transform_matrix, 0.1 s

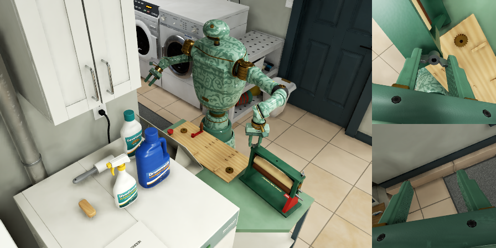R 239 -531 875, 74 -16 -65, -21 -98 1, 62. L 447 592 1059, 0 0 -100, 64 -77 0, 35. Base. Camera 1540 1156 2098, -57 -55 -61, -70 71 1
right matrix: 0.637 -0.210 0.742 0.239 -0.131 -0.978 -0.164 -0.531 0.760 0.007 -0.650 0.875; gripper: 0.062
left matrix: 0.768 0.641 -0.002 0.447 0.641 -0.768 0.004 0.592 0.001 -0.004 -1.000 1.059; gripper: 0.035
base: 0.000 0.000 0.000

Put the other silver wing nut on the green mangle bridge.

right matrix: 0.637 -0.210 0.742 0.240 -0.131 -0.978 -0.164 -0.531 0.760 0.007 -0.650 0.875
left matrix: 0.768 0.640 -0.003 0.447 0.640 -0.768 0.002 0.592 -0.001 -0.003 -1.000 1.054; gripper: 0.000
